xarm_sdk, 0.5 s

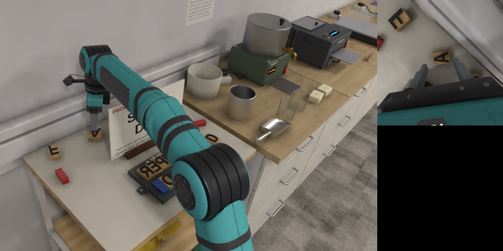R 945 -118 76, 5 8 -100, 83 -56 0, 63. Camera 149 295 759, 53 -59 -61, -68 -73 11
arm.set_servo_cartesian([944.8, -118.5, 76.3, -179.8, -5.6, 56.2])
arm.set_gripper_position(485)

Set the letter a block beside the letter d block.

arm.set_servo_cartesian([948.6, -117.6, 54.9, -179.8, -6.0, 53.3])
